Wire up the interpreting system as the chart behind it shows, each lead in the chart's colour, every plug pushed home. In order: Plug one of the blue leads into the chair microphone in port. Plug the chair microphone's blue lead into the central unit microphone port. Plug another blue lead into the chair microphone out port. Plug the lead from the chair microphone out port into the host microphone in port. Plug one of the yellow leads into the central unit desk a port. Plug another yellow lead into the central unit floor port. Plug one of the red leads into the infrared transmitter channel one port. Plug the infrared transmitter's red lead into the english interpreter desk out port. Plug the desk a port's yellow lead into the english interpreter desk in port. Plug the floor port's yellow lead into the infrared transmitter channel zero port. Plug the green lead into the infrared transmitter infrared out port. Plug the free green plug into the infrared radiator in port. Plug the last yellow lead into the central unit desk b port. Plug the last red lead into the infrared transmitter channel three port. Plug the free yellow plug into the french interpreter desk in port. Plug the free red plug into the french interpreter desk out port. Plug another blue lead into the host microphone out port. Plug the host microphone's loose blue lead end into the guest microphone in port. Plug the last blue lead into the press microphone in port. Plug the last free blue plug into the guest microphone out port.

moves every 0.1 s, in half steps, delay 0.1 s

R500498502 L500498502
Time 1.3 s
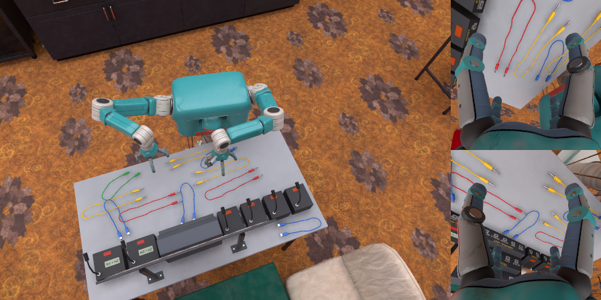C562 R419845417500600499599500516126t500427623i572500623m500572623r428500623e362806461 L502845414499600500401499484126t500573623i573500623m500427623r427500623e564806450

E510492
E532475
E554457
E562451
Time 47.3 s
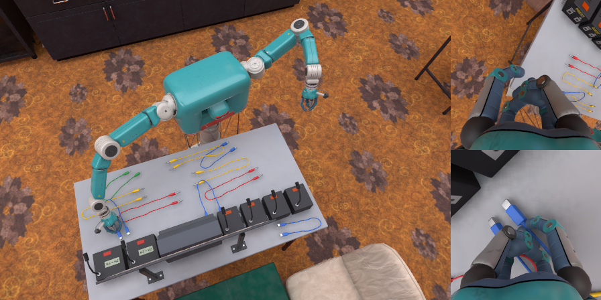C562 R367915344527587458455550574000t500516597i509500622m500484575r494500621e371821418 L618845491505590458509457410000t500485599i512500623m500516576r488500623e608796586

Rr513500491
hold
hold
hold
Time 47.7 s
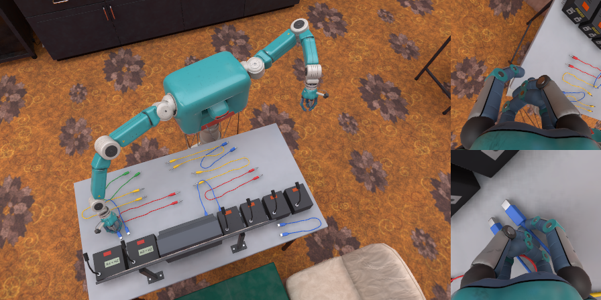C562 R367915344527587458455550574000t500516597i508500622m500484575r494500621e371821418 L618845491505590458509457410000t500485598i512500623m500515576r488500623e608796586

Lt500492487
hold
hold
R498476508
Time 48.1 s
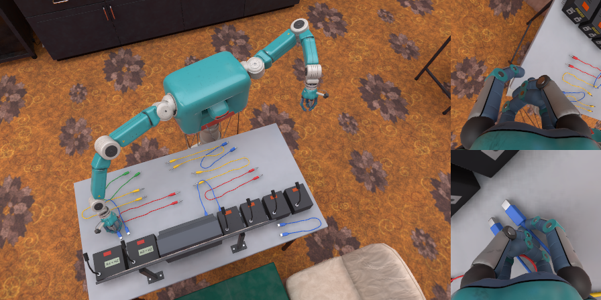C562 R367915344527587458455550574000t500516597i508500622m500485575r494500621e371821418 L618845491505590458509457410000t500485598i512500623m500515576r488500623e608796586

R495448516
R504418521
R520402526
R530394527498504499500
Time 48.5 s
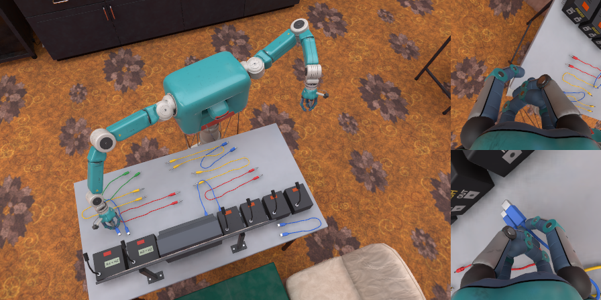C562 R367903347527587458455550574000t500516597i508500622m500485575r494500621e368813423 L618845491505590458509457410000t500485599i512500623m500516575r488500623e608796586

R537392527498510499500
R543388526497514498500
R546384528497516498500
R548382529495516497500
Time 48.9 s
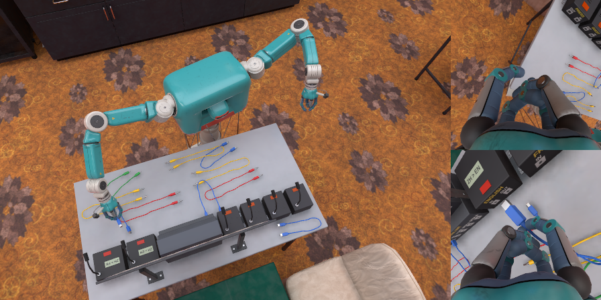C562 R376879353524585453461553576000t500516597i508500622m500484575r494500621e361800439 L618845491505590458509457410000t500485598i512500623m500516576r488500623e608796586

R549382527495518497500
R549382527497518498500
R551384528497518498500e501472549
R552384526495518497500e499482544
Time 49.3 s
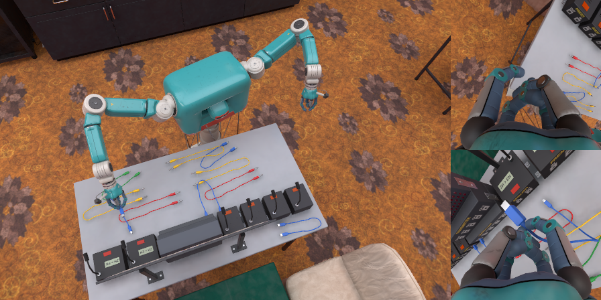C562 R387854359519583447472556578000t500516597i508500622m500485575r494500621e360791453 L618845491505590458509457410000t500485598i512500623m500516575r488500623e608796586

R550382525495518497500e501486533
R546380525494518499500e503486523
R542380523494518499500e504488512 Lt500491487
R539378521494518499500 Lt500491487
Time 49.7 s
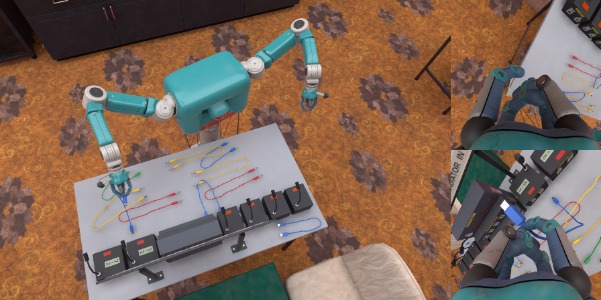C562 R397828364512580441483560578000t500516597i508500622m500485575r494500621e360787461 L618844491505590458509457410000t500485597i512500623m500516576r488500623e608796586

R534376518496518500500
R526372511496516500500
R519372507496514500500
R511382504496512500500 Lt500492487
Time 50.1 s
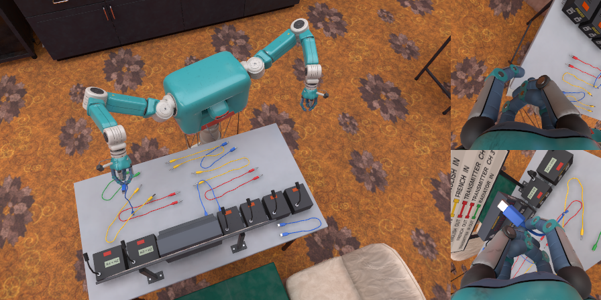C562 R403801368505578437494563577000t500516597i508500622m500484575r494500620e362785458 L618845491505590458509457410000t500485598i512500623m500515576r488500623e608796586

R505394503e518498446
R502414501498502499500
R499436502
R499460502
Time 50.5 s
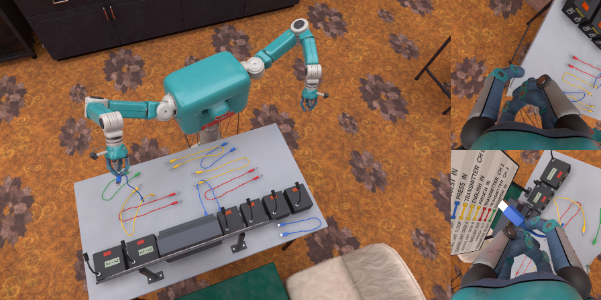C562 R404781368502577436498564577000t500516597i508500622m500485575r494500620e366784447 L618845491505590458509457410000t500485599i512500623m500516575r488500623e608796586

hold
hold
Lt500492487
hold
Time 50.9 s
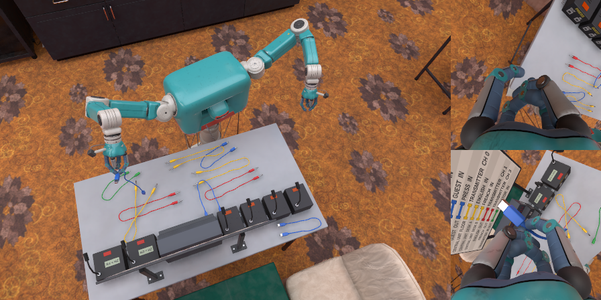C562 R404778368502577436498564577000t500516597i508500622m500485575r494500620e367782446 L618845491505590458509457410000t500485598i512500623m500515575r488500623e608796586

hold
hold
hold
R500496500
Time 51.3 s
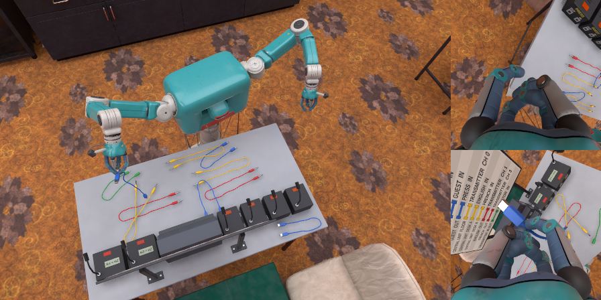C562 R404778368502577436498564577000t500516597i508500622m500484575r494500620e367782446 L618845491505590458509457410000t500485598i512500623m500516575r488500623e608796586

hold
hold
hold
hold
